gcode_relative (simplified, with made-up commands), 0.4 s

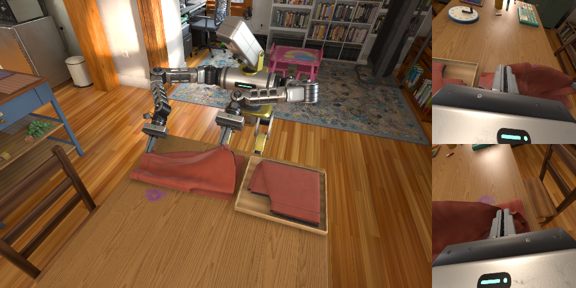R 613 -322 115, 83 0 -55, 0 -100 0, 4. L 572 18 226, 86 -6 -50, -7 -100 0, 4. Base. Camera 1262 227 840, -71 -24 -66, -32 95 0

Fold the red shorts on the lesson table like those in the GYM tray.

T1 G91 G1 X-9.2 Y-2.9 Z0.3 A-0.3 B-10.8 C0.0 S3.5
T2 G91 G1 X-33.9 Y0.4 Z-23.8 A-1.0 B-10.4 C0.6 S0.0
